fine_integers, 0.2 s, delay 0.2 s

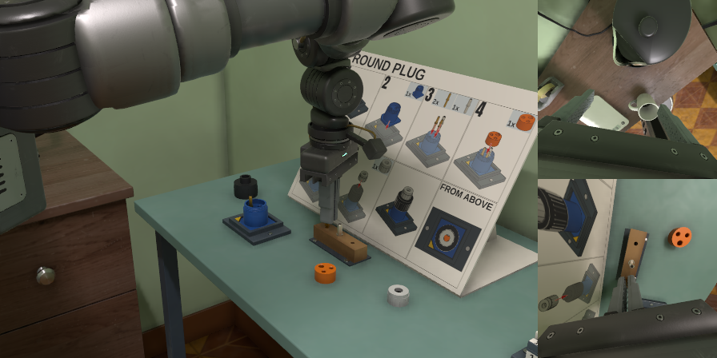R 546 -350 52, 0 0 -100, -99 12 0, 4. L 436 411 277, 0 0 -100, 0 -100 0, 110. Base. Camera -327 -656 502, 83 39 -39, 42 -91 -2
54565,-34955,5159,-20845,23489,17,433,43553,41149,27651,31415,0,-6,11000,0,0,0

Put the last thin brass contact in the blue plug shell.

54553,-34700,7531,-20838,23489,17,32,43537,41136,27663,31414,0,5,11000,-13,0,-1
